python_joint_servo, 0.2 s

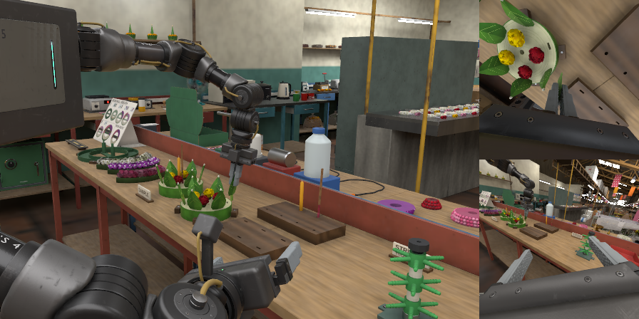R joints 64 38 -93 60 4 61 -135, 642 -182 1123, 11 99 -7, 93 -8 35, 110. L joints 87 71 -116 83 -70 6 1, 383 600 1000, -16 -2 -99, 97 -20 -15, 6. Torso joints 931. Camera 771 -731 1397, -26 94 -23, 96 27 1
right.servo_j([1.118, 0.670, -1.624, 1.039, 0.063, 1.073, -2.356])
right.gripper.move(0.110)
left.servo_j([1.511, 1.231, -2.024, 1.440, -1.217, 0.096, 0.015])
left.gripper.move(0.006)
torso.move(0.931)

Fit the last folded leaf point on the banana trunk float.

right.servo_j([1.118, 0.669, -1.624, 1.037, 0.063, 1.074, -2.356])
left.servo_j([1.477, 1.225, -2.014, 1.260, -1.270, 0.197, 0.115])
